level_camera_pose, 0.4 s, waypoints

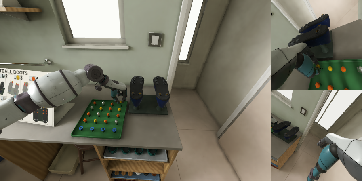R 449 45 202, 0 100 0, 5 0 100, 119, tips 21 -14 152, 30 130 154, 6 130 155. L -101 462 522, 1 100 1, -90 1 -43, 1, tips 21 -42 153, 25 -72 155, 9 -55 79. Base. Head 3 36. Camera 514, 0 59 81, 100 0 0
R612511300500600500505500600119t500500500i500500500m500500500 L475615381501600501410501457001t500500500i500500500m500500500 B500500500 E500500

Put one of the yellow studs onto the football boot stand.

L477582382501600501410501457000t502485496i502515495
